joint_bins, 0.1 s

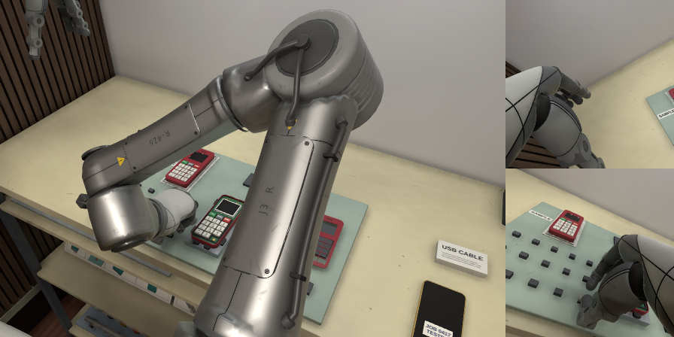R joints 121 34 -100 129 -115 78 -35, 466 8 33, 17 18 -97, 96 -26 12, 1, tips 18 38 122, 19 63 124, 6 47 80, -11 43 71. L joints 87 68 -34 114 83 -107 60, 595 263 323, 0 0 -100, -100 0 0, 104, tips 9 10 133, 25 -112 135, 7 -113 135, -11 -113 131. Torso joints 556. Camera 25 -299 628, 73 23 -65, 32 -95 2

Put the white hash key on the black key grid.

127 127 128 128 127 128 129 2 128 128 128 128 128 128 128 128 128 128 128 128 128 128 128 128 128 128 128 255 128 128 128 128 128 128 128 128 128 128 128 128 128
